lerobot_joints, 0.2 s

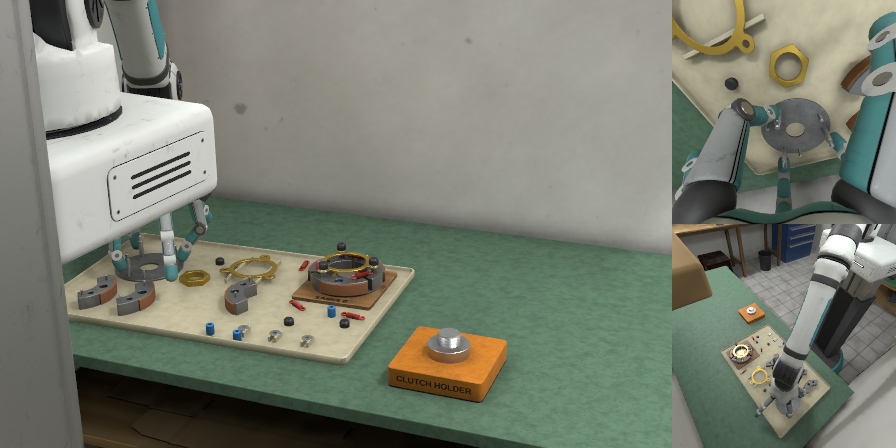R joints -33 77 64 0 40 -83, 602 347 30, 0 0 -100, -42 91 0, 91, tips 0 -22 146, 111 -36 130, 41 57 146, -41 56 146, -110 -36 130. Torso joints 858. Base. Camera -559 -677 667, 79 49 -37, 52 -85 -2
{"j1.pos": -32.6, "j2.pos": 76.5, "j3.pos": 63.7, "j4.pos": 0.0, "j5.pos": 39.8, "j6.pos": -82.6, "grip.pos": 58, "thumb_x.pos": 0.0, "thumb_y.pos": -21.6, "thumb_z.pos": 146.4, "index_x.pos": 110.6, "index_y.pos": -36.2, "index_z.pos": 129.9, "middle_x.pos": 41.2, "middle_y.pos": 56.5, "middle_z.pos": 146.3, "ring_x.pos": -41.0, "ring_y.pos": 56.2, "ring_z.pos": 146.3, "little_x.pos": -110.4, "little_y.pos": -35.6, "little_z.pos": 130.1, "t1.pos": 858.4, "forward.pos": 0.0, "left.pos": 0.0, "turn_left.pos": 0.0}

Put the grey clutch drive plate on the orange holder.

{"j1.pos": -32.4, "j2.pos": 74.9, "j3.pos": 65.4, "j4.pos": 0.1, "j5.pos": 39.7, "j6.pos": -82.7, "grip.pos": 48, "thumb_x.pos": 0.0, "thumb_y.pos": -10.3, "thumb_z.pos": 140.4, "index_x.pos": 111.4, "index_y.pos": -36.4, "index_z.pos": 129.1, "middle_x.pos": 34.0, "middle_y.pos": 46.1, "middle_z.pos": 146.3, "ring_x.pos": -33.3, "ring_y.pos": 45.3, "ring_z.pos": 146.7, "little_x.pos": -111.5, "little_y.pos": -35.8, "little_z.pos": 129.1, "t1.pos": 858.5, "forward.pos": 0.0, "left.pos": 0.0, "turn_left.pos": 0.0}
